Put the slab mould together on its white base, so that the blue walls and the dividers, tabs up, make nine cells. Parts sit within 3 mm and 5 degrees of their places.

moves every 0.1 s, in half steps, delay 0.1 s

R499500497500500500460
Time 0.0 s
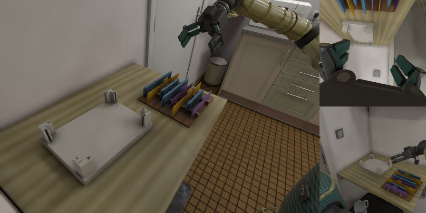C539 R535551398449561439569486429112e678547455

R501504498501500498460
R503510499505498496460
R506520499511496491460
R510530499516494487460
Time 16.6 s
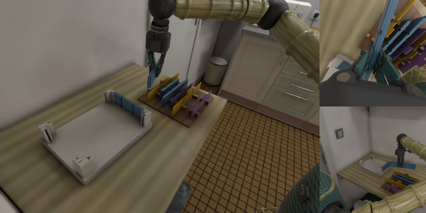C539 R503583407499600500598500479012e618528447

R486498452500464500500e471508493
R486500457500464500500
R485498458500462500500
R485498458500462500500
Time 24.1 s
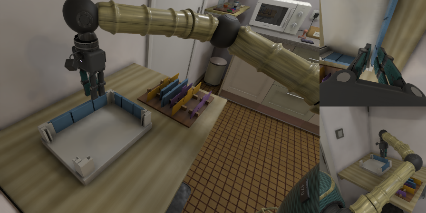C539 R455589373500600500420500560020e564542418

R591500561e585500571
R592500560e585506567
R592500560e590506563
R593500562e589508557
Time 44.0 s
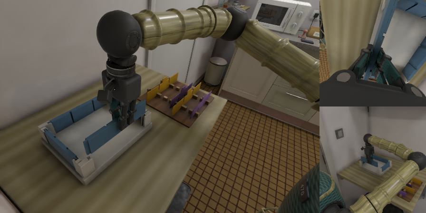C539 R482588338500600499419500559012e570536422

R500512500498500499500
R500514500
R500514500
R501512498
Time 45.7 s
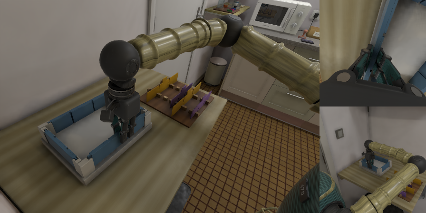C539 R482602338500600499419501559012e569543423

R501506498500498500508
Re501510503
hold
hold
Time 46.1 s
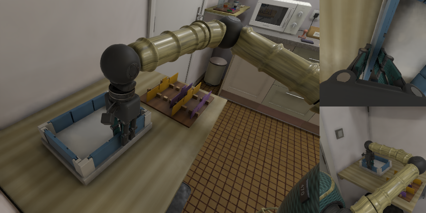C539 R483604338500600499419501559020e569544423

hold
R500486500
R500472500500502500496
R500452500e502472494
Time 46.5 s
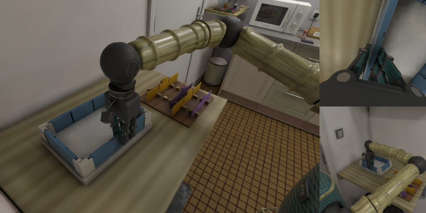C539 R482602338500600499419501559020e569544423

R503438502e505470496
R514444512e516474506
R525462527e530482520
R543480548e548496540
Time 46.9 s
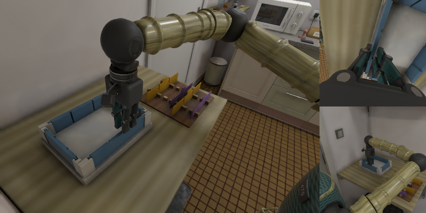C539 R484590340500600499419501559016e571538423

R557492562e564504552
R566500573500498500500e576504556
R571500577e585506557
R571500577501500498500e587512556
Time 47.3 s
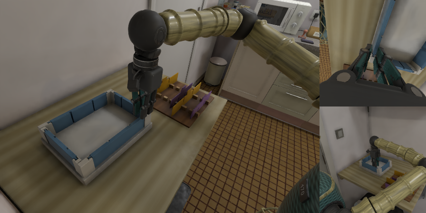C539 R497589355499600499419500559016e585538434

R571500577e589508550
R570500578e591512547
R570500578e594514544
R570500578e597510539
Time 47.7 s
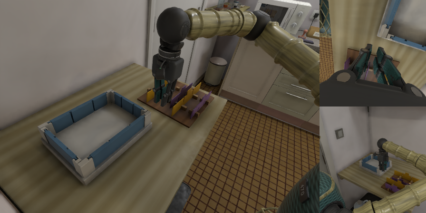C539 R513588372500600499419500559016e605540446

R571500577e598514534
R571502577e600518531
R570506576e600518526
R566516571e590524520
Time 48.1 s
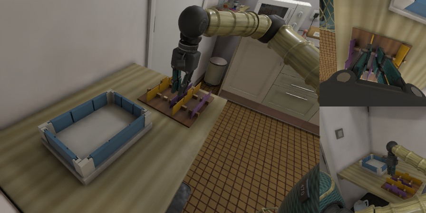C539 R529589389500600499419500559016e627544454

R557522562e585522516
R541518547e561518510
R526508529
R511502512503498499500
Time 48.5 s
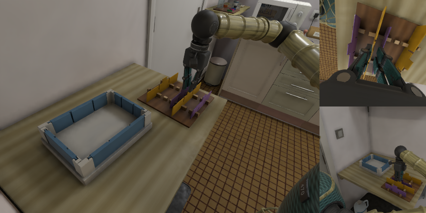C539 R540593402500600499419500559016e645548457

hold
R499498497500500500500
hold
R498502499
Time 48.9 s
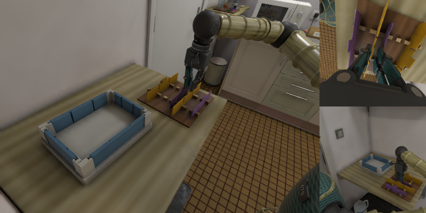C539 R541593403500600500419500558016e648549457

R498512499
R499524497
R499538497
R500548500
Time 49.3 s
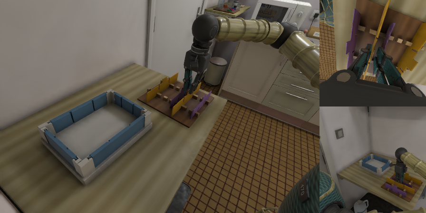C539 R541597402500600500419500558016e648550457

R500542500e499520502
R500526500e499518502
R500512500
hold
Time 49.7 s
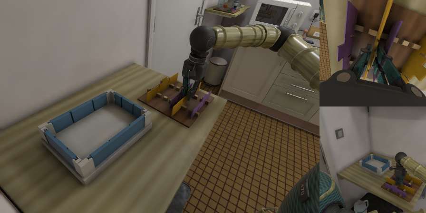C539 R541605403500600500419500558016e648553458

hold
R499500497500500500484
hold
hold
R500498500
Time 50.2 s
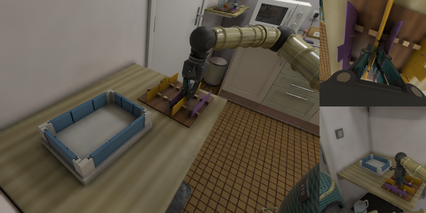C539 R541605402500600500419500558004e648554458

hold
hold
hold
R498486499
R500470500
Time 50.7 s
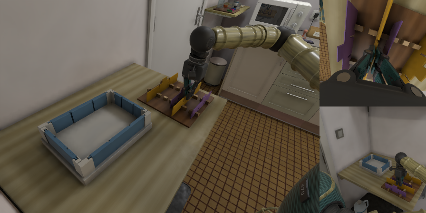C539 R541605403500600500419500558003e648553458

R501450498
R499432497e493476496
R498420496e493472496
R495418497e487470494
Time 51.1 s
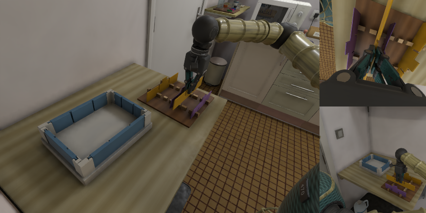C539 R541594403499600500419500558003e648549457

R485434487
R469458474
R449480458
R432494447e415482484
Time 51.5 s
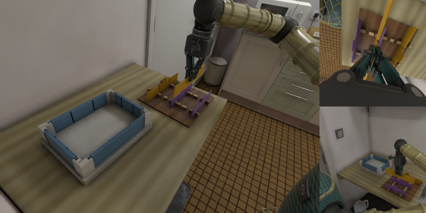C539 R537580400500600499419500558003e642543456

R421500438e402484477
R415502433e398486472
R414500430e397486467
R414498430e399488464
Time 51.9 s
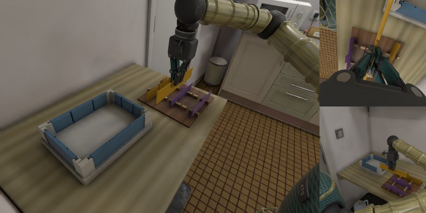C539 R521580387501600500419501558003e621539451

R414498430e401486458
R413500432499502502500e404486453
R413500432e406490449
R415498433e409492446
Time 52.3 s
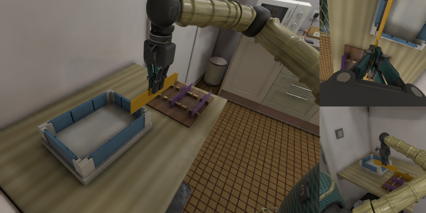C539 R502580372501600499419501559003e599536441

R414500430e411494443
R414500430e414494438
R416500434e420496437
R423502439e428500439
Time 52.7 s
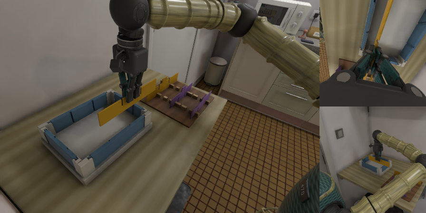C539 R483580357501600499419501559003e579534428

R437510450e442502449
R454518464e458506462
R472518481e477510480
R488518492
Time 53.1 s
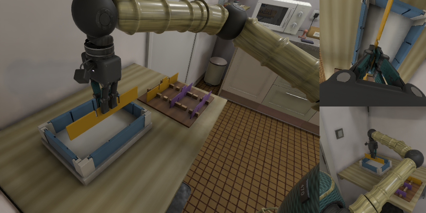C539 R469582346501600499419501559003e565534417

R497510498
R500502500
hold
hold
R500506500
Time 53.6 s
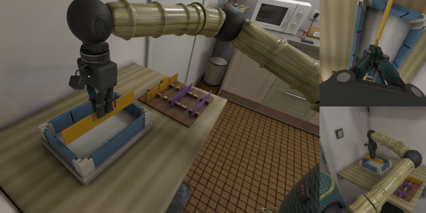C539 R467584344500600499419500559003e564536416

R500512500
R500516500
R500516500
R500514500
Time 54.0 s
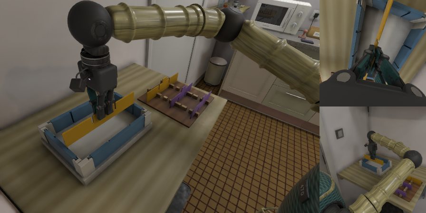C539 R467587345500600499419501559003e564536416

R500510500
hold
R500502500
hold
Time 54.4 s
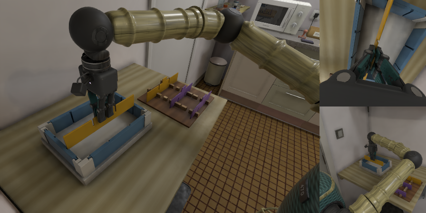C539 R467589345500600499419501559003e564537416

hold
R501506498e496508499
R501516498e496514502
R500528500e498516503
R500534500e498516503
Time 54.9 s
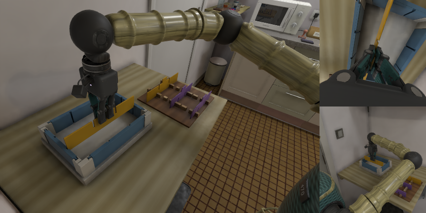C539 R467591345500600499419501559003e564539417

R500534500e498518503
R500530500e499518504
R500522500
R500514500500500500510
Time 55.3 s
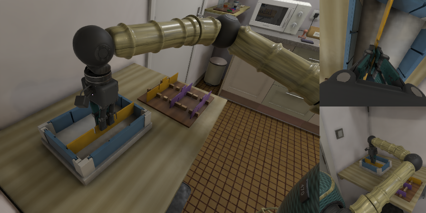C539 R467598345500600499419501559003e563543418

hold
R501502498
hold
hold
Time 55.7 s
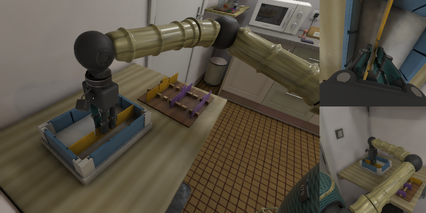C539 R467600345500600499419501559016e563544418

hold
hold
R500486500
R498470499
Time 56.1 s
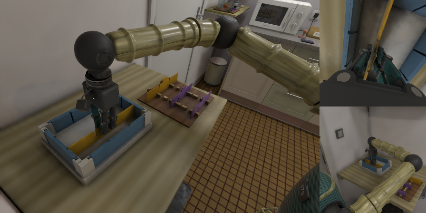C539 R467600345500600499419501559016e563544418

R498450499e502476494
R502436501e503472495
R509440511e512472503
R517454526e522478514
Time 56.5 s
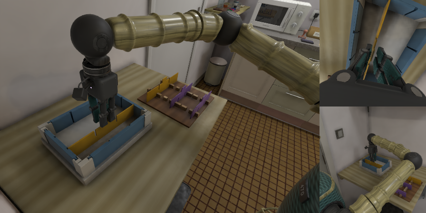C539 R467590345500600499419501559016e564539417

R529474546e537490532
R542490567e553498547
R551498582e565506558
R554498589e571508560
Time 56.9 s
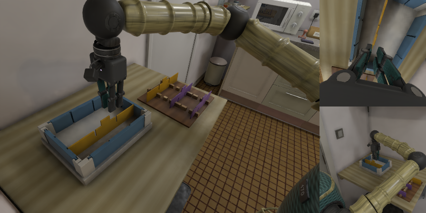C539 R473584355500600499419500559016e572536424

R554500589e573508556
R556500588e575508553
R555500590e578508550
R555498590e574512545
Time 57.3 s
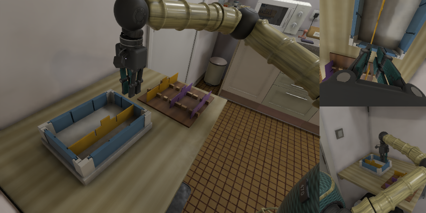C539 R485584374500600499419500559016e588538436

R555498587e576510541
R555500587503498499500e578508538
R555500590e578512535
R554500589e575514531
